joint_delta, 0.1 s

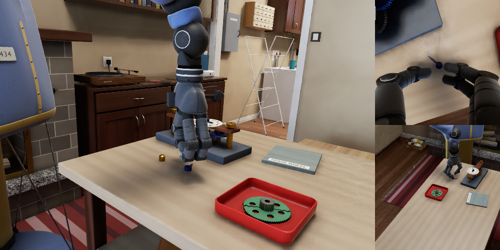R joints 120 34 -125 108 -66 17 -140, 747 -200 35, 1 0 -100, 50 -87 0, 22, tips 0 -23 158, 15 21 160, -15 22 160. Torso joints 511. Camera 845 -823 278, -15 95 -26, 98 17 4

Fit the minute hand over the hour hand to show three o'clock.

R504498489500510502475501t500500500i500501500m500499499 T501
